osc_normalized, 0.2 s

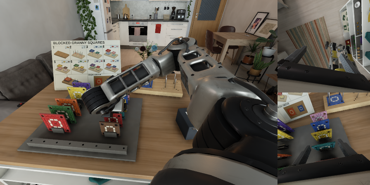R 430 -353 85, 37 -60 -71, -85 -52 0, 90. L 290 330 241, 0 0 -100, 0 -100 0, 110. Base. Head -53 34. Camera 93 -71 448, 49 -66 -56, -80 -60 0

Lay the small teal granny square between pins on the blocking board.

[0.000, 0.000, -0.076, 0.000, 0.000, 0.000, -0.64, 0.000, 0.000, 0.000, 0.000, 0.000, 0.000, -1.00, 0.000, 0.000, 0.000, 0.000, 0.000]
